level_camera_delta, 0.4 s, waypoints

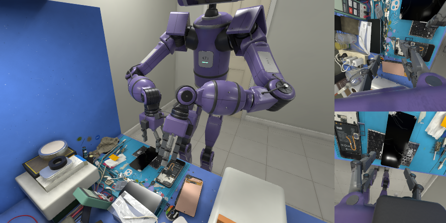R -72 493 611, -1 100 0, -83 0 55, 89. L -2 427 440, -27 93 -27, 18 32 93, 60. Camera 563, 0 46 89, 100 0 0

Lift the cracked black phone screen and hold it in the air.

R499511502500501499495 L500500500500500500500
